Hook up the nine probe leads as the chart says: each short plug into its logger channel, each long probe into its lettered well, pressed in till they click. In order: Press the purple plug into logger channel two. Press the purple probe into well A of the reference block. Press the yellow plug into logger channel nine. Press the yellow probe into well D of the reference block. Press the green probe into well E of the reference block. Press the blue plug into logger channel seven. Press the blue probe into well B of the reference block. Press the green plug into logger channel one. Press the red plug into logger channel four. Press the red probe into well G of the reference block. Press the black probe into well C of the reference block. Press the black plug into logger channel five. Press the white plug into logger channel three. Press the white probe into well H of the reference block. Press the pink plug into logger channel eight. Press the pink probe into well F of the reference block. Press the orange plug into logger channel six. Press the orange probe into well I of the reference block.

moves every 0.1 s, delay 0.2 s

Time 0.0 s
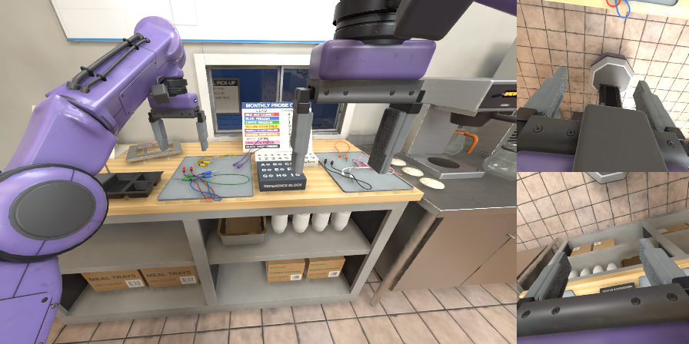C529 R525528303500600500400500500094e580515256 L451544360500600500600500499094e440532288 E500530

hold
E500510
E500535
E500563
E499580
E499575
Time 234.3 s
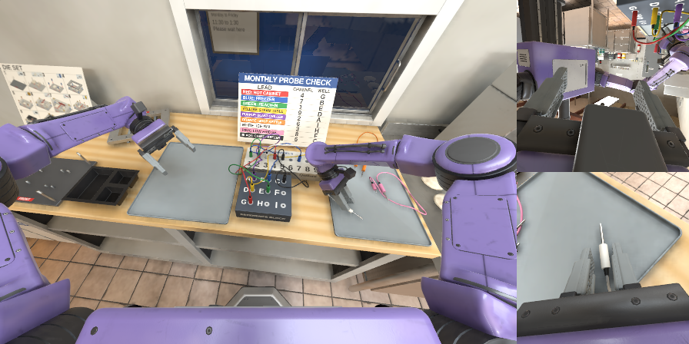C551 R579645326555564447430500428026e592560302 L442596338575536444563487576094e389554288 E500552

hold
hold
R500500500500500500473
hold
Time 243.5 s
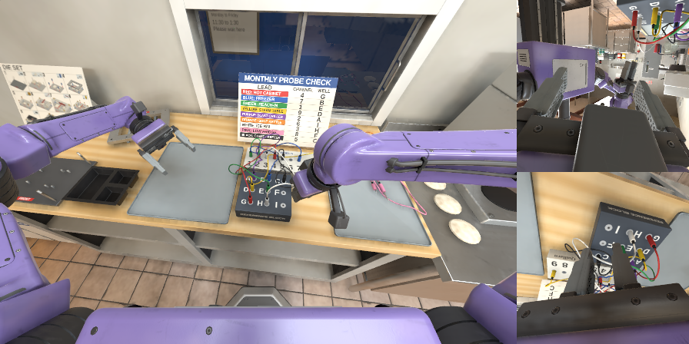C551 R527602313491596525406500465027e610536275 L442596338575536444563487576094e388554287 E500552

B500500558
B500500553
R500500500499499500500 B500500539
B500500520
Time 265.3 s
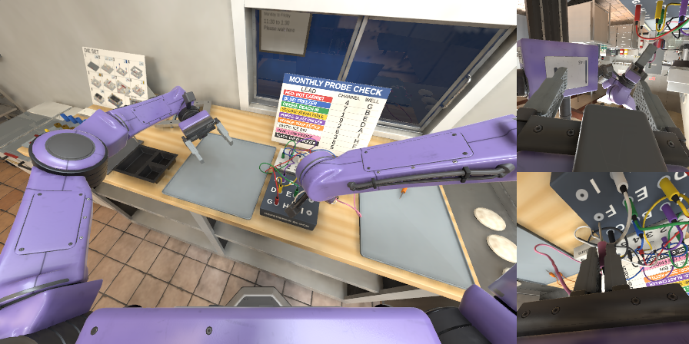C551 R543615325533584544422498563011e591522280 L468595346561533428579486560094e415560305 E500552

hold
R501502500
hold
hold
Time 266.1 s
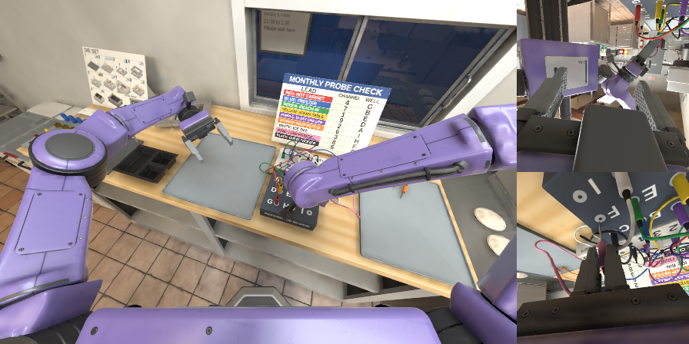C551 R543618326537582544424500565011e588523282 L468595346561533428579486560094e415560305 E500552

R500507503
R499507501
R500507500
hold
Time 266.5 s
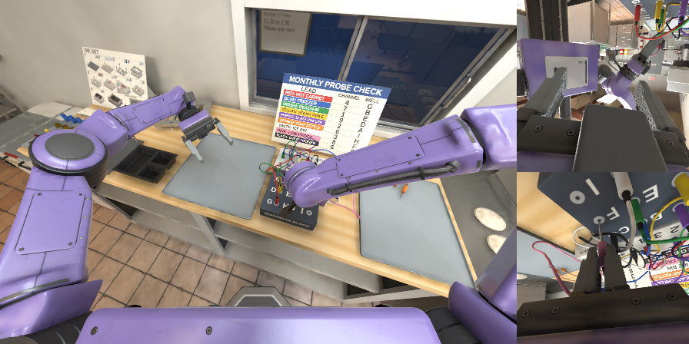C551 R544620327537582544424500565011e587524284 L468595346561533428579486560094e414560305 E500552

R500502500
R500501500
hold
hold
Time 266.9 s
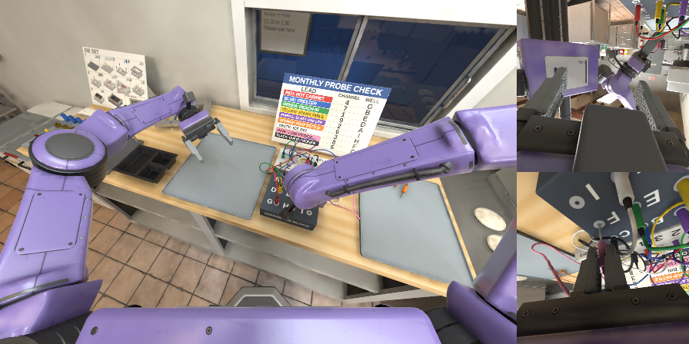C551 R544622327537582544424500565011e586524285 L468595346561533428579486560094e414560305 E500552

R500508500
R500517500e496508510
R500523500e494511514
R500524500e494512515
R500522500
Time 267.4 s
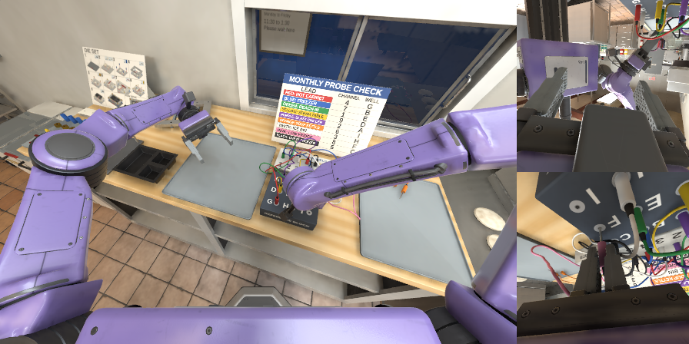C551 R544625327538581544424500565011e584526288 L468595346561533428579486560094e414560306 E500552

R501520501
R501514501
R500509500
hold
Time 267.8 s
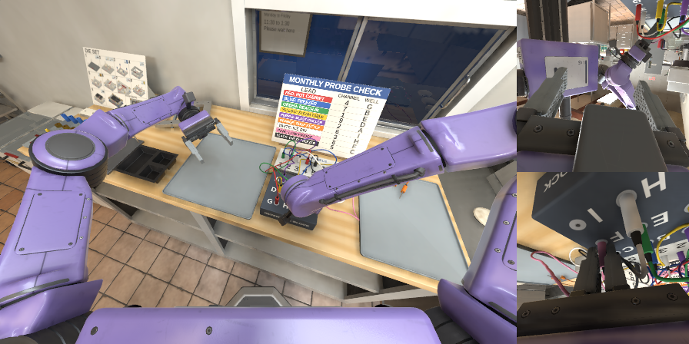C550 R544631327538581545424500565012e582528291 L468595346561533428579486560094e415560306 E500552

hold
R500506500
R500502500498500502510
R500501500498500502509
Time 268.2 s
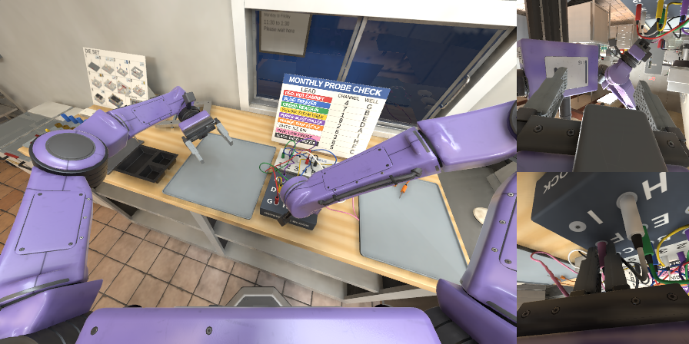C550 R544631328539580546424500565012e582528291 L468595346561533428579486560094e415560306 E500552

R501499501
R500497500
hold
hold
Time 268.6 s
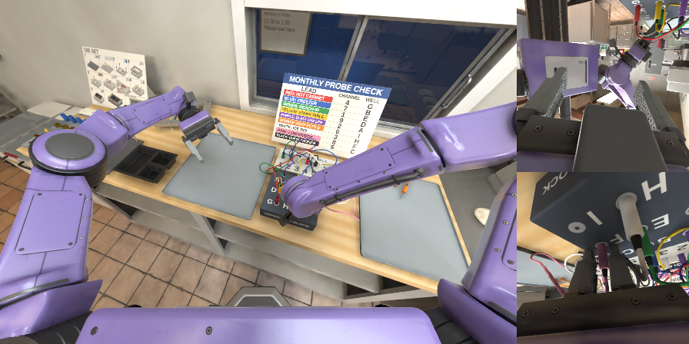C551 R544631327537581544424500565021e583528289 L468595346561533428579486560094e414560305 E500552

hold
hold
hold
hold
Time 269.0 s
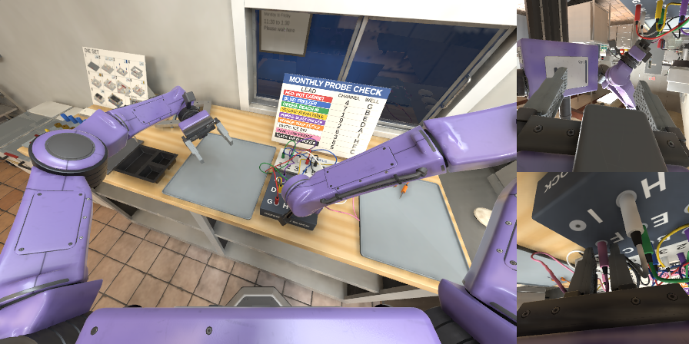C551 R544630327537582544424500565021e583528290 L468595346561533428579486560094e414560305 E500552

R499496498
R497492495
R493484491e500491491
R491476488500500500506e501488487
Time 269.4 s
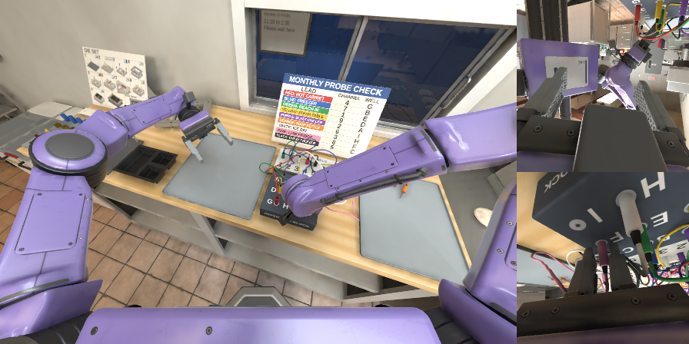C551 R543629327537582544424500565021e583527289 L468595346561533428579486560094e414560305 E500552

R495466492e509485480
R505461498498500500500e520487475
R522465508491503500500e535498476
R538474517482505501500e542511481
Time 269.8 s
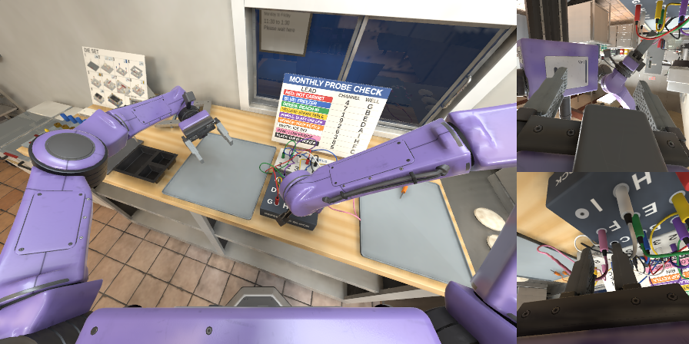C551 R542619324537582544424500564027e586523283 L468595346561533428579486560094e415560305 E500552

R552484523476508502500e542520488
R559490526474508503500e535522493
R563494526475509503500e528522497
R564496525477508504500e521522501
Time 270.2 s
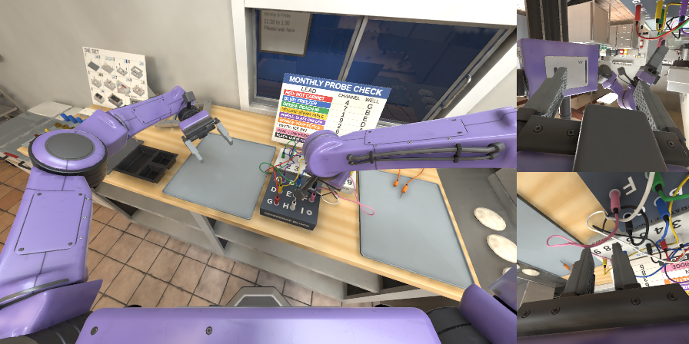C551 R557611331537591519428515568027e601528277 L468595346561533428578486560094e414560305 E500552

R565499524480508505500e517521503
R566502524482507506500e513521505
R567505524485506507500e511521507
R567506524488505507500e509522508
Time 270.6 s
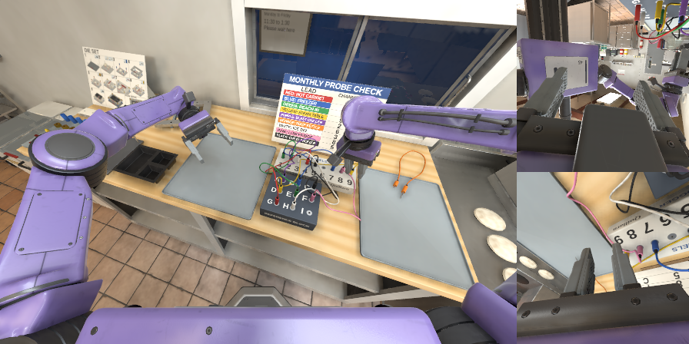C551 R580610340531595491434528569027e608536277 L468595346561533428578486560094e415560305 E500552

R567508523491505508500e509523508
R567510522494504509500e507525510
R567513521497502511500e507527510
R567516520499500512500e505529511
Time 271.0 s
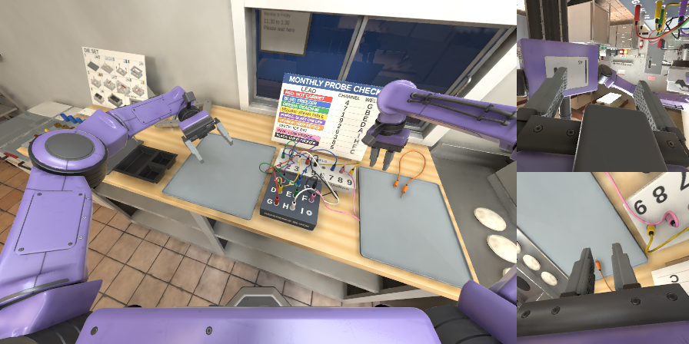C551 R604612348519595477434530569027e611544280 L468595346561533428578486560094e414560305 E500552

R565520519503498514500e504531512
R563524517506497515500e502534514
R556528514509495515500
R545529511510494515500
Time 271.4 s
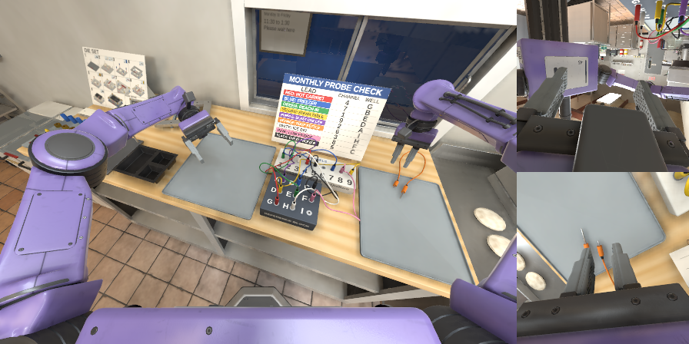C551 R627619355502597478429517568027e613555285 L468595346561533428578486560094e414560305 E500552

R530527507508495510500
R516521504505497505500
R506513503
hold
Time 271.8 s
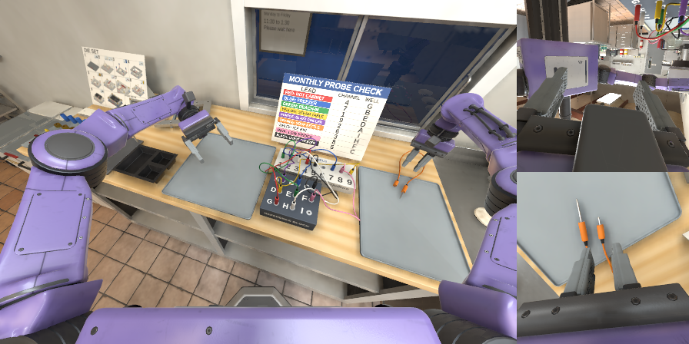C551 R640628358488598486424500565027e611565289 L468595346561533428578486560094e414560305 E500552

hold
hold
hold
R496509494500501500500
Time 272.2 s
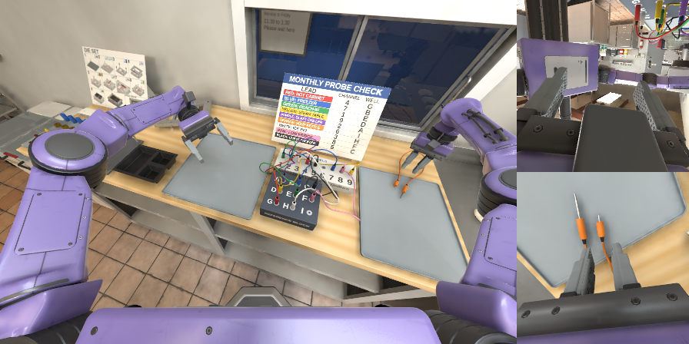C551 R641630358489599487424500565027e611566290 L468595346561533428578486560094e415560305 E500552

R491519488500503500500
R490530485500503500500
R491535488500503500500
R495534492
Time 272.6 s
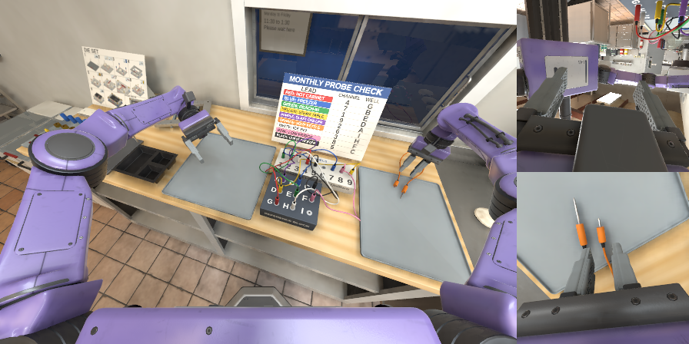C551 R638635355489599487425500566027e615565285 L468595346561533428579486560094e415560305 E500552

R497528496
R499518498
R499510499
R500505500
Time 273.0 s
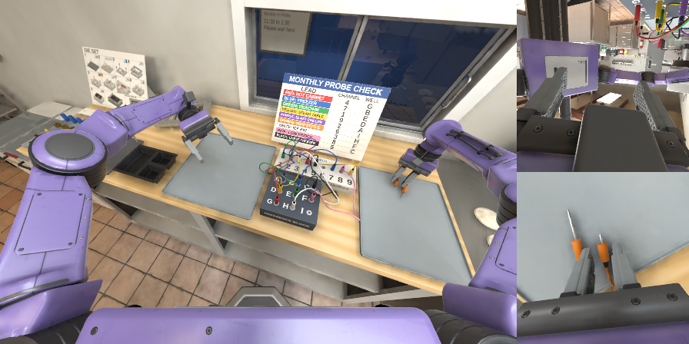C551 R637646353488598487426500567027e616568284 L468595346561533428579486560094e414560305 E500552

R500502500
R500500500
hold
R500499500500500500473
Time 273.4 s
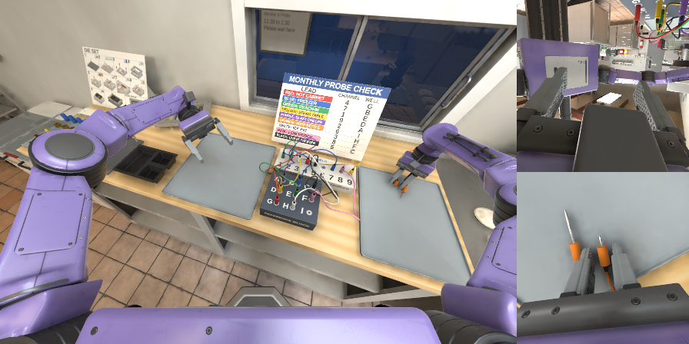C551 R637647353488598487426500567027e616568284 L468595346561533428579486560094e414560305 E500552

hold
hold
hold
hold
hold
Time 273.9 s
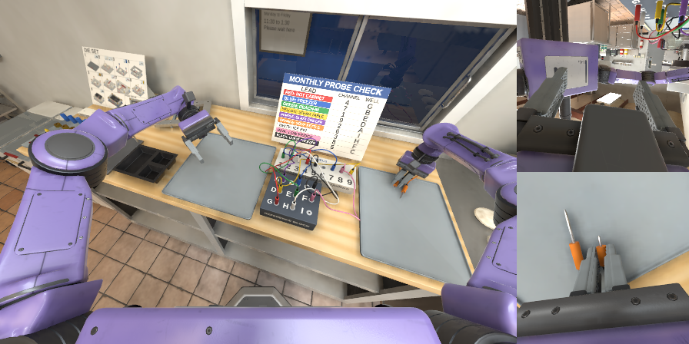C551 R637647353488598487426500567011e616568284 L468595346561533428579486560094e414560305 E500552

R500496500
R500491497e505497491
R498487482500497500500
R495486463500494500500
R492488445500490500500
R490492434500488501500
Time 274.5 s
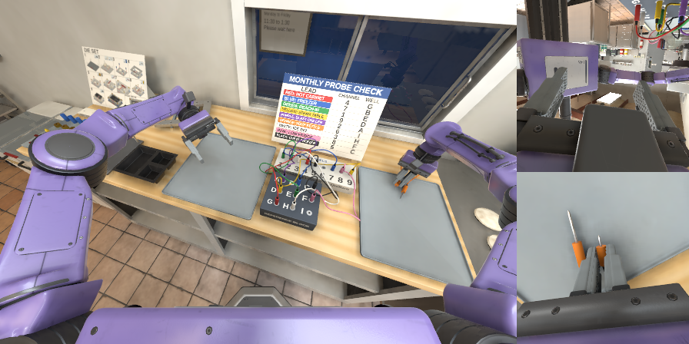C551 R637644349489599487425500566011e622566276 L468595346561533428579486560094e415560305 E500552

R488498430499487501500
R488503431499488501500
R489509439499489500500
R492513450499491500500e501542448
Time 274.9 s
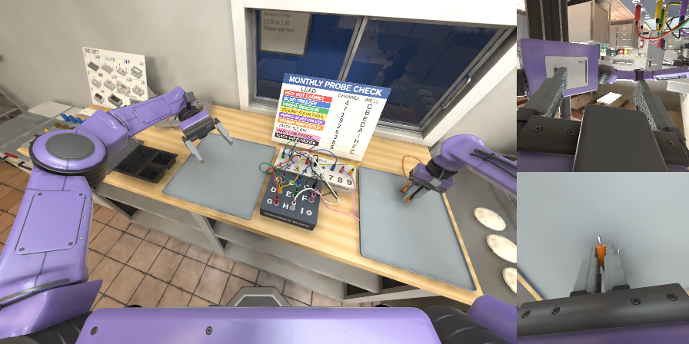C551 R634642327491599487416500555011e632573249 L468595346561533428579486560094e414560306 E500552

R495514468498494500500
R498512484
hold
R500504499500500500510
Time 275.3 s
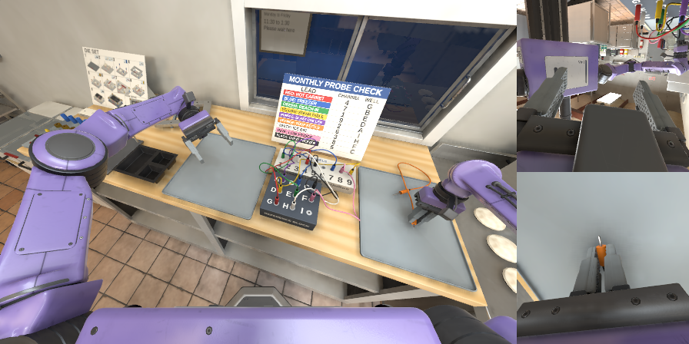C551 R631646311492599486411500546011e632584236 L468595346561533428579486560094e414560306 E500552

R500501500500500500504
hold
R500499499495500503500
R500499499490500506500
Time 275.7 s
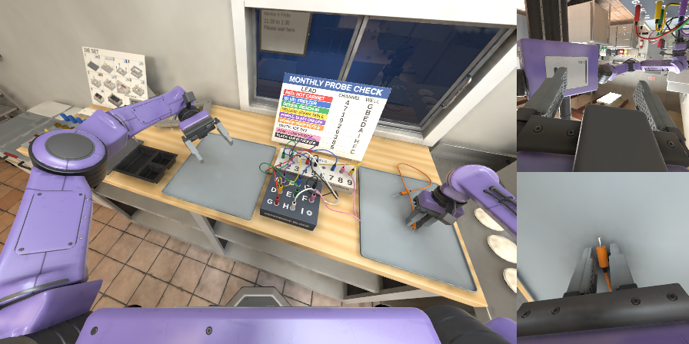C551 R631647311492599485411500546015e632583235 L468595346561533428579486560094e414560305 E500552

R500498500483500509500
R500497500478500511500
R500496500474500513500
R501496500473500514500
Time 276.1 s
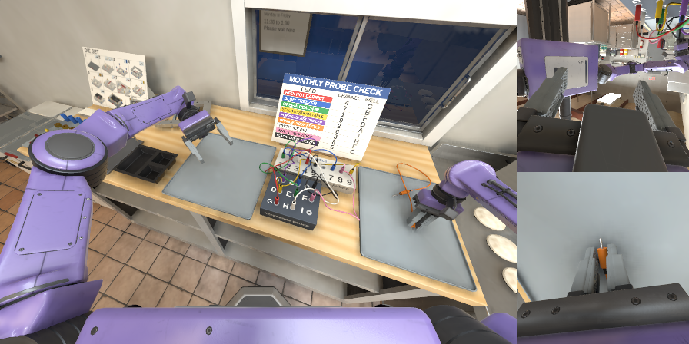C551 R631647310483593468411500546015e633575247 L468595346561533428579486560094e414560305 E500552

R501496501474500514500
R500496502475500513500
R499497502479500511500
R499498502484500508500
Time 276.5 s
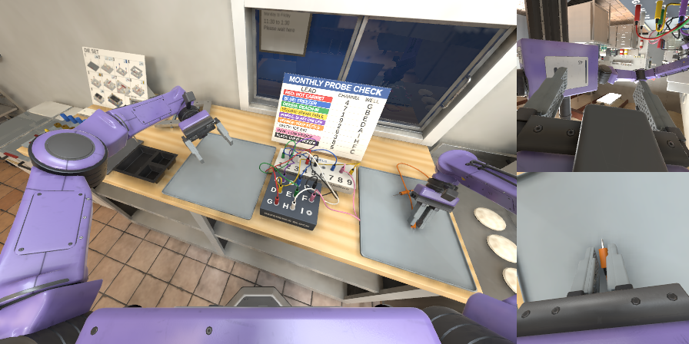C551 R631645310470576442411500546015e624568272 L468595346561533428578486560094e414560305 E500552

R499499501491500505500
hold
hold
hold
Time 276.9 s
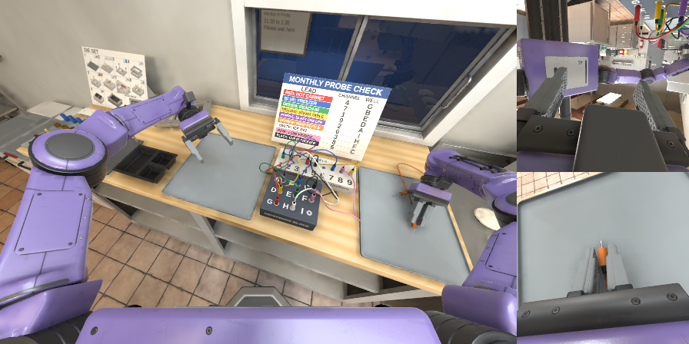C551 R631645311464561429411500546015e617572283 L468595346561533428578486560094e414560305 E500552

R500500500
hold
R500501501
R500501501
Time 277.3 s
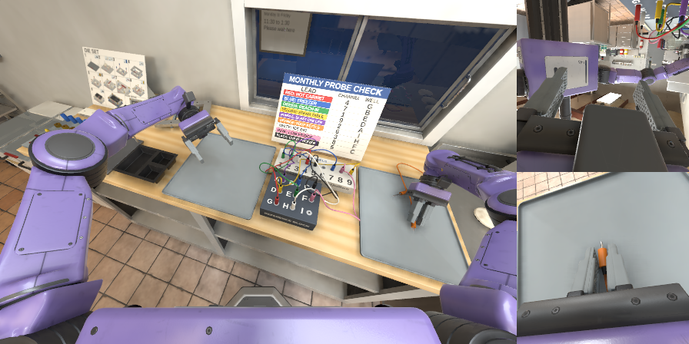C551 R631645311464561429411500546015e617572283 L468595346561533428579486560094e414560305 E500552

R500502501
R501502501500501500500
R500501501
R500501501499500500484
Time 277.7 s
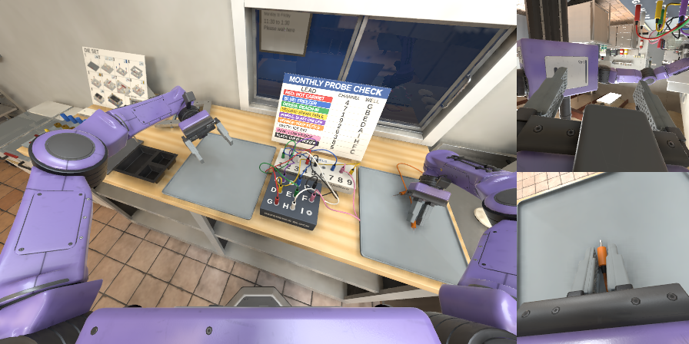C551 R631645311463561430411500546015e617573284 L468595346561533428579486560094e414560305 E500552

hold
R500501500500500500500
hold
hold
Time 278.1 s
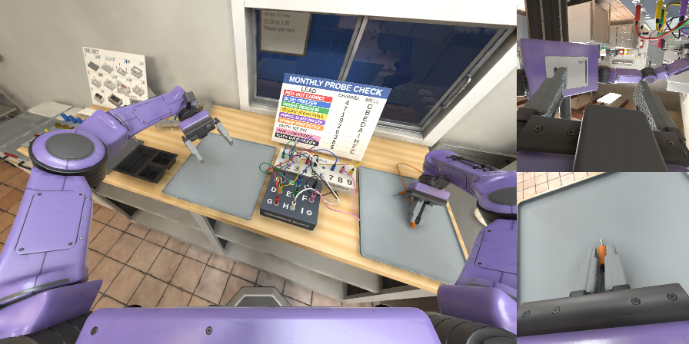C551 R631645311463560429411500546012e616573285 L468595346561533428578486560094e415560305 E500552

hold
R500496500
R500490500501500499500
R497475503506500497500e515478477
R492461505513500494500e524467461
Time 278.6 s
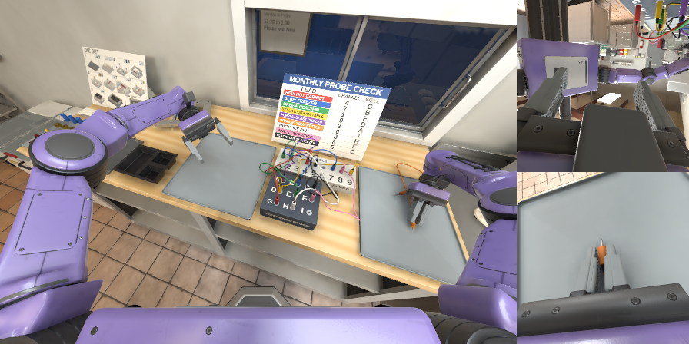C551 R631645311463561429411500546012e617572284 L468595346561533428579486560094e414560305 E500552

R482448511520499492500e527464446
R473443515524497491500e524474444
R464443521526496490500
R458447525527495490500
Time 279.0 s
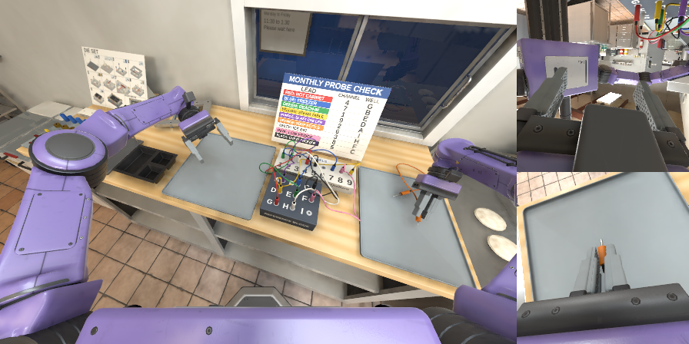C551 R628631314469575441411499546012e626561267 L468595346561533428579486560094e414560305 E500552

R453454529527494490500
R450461531527493491500
R447470533528492491500
R446478535528491491500
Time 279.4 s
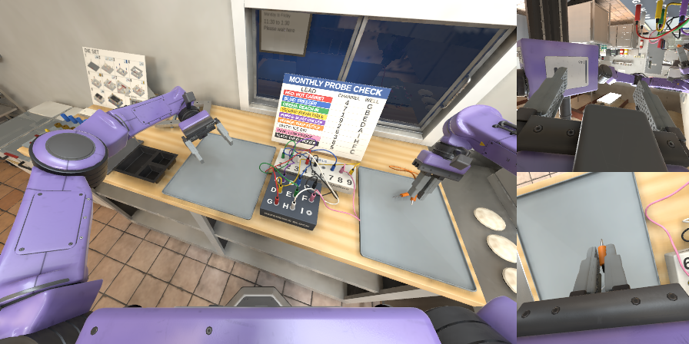C551 R613613323483593468408497539012e629558257 L468595346561533428579486560094e414560305 E500552

R445489537528490492500
R444498538528489492500e495494511
R444510540529489493500
R446519542530489493500
